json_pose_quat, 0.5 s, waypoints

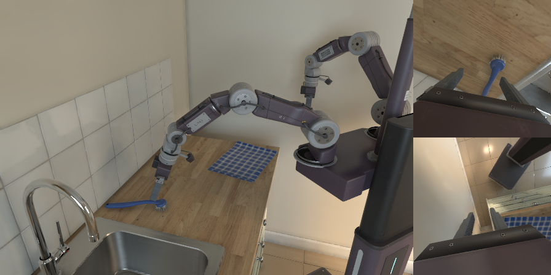R 455 -154 200, 0 -1 -100, -70 71 0, 44. L 351 691 76, 26 27 -93, -85 52 -9, 100. Camera -604 945 744, 81 -40 -43, -45 -89 -1
{"right": {"position": [0.455, -0.154, 0.200], "rotation": [0.001, 0.380, -0.925, 0.002], "gripper": 0.044}, "left": {"position": [0.351, 0.691, 0.076], "rotation": [0.184, -0.490, 0.851, 0.051], "gripper": 0.100}}

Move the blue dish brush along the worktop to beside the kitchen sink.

{"right": {"rotation": [0.002, 0.380, -0.925, 0.002]}, "left": {"position": [0.333, 0.705, 0.077], "rotation": [0.243, -0.476, 0.844, 0.033], "gripper": 0.091}}
